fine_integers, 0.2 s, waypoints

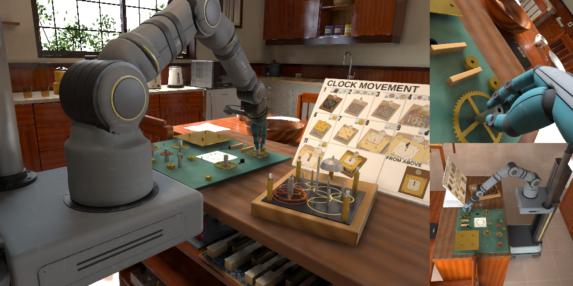R 632 163 53, 4 2 -100, 95 30 4, 4, tips 12 31 104, 21 47 106, 5 48 105. Base. Camera -146 -468 323, 66 71 -26, 74 -68 1
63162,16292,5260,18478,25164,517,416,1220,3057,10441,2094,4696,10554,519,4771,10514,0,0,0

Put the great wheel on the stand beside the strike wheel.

59895,9786,12260,19836,24057,492,0,1322,3968,10183,1926,4150,10363,519,4371,10314,9,-39,1
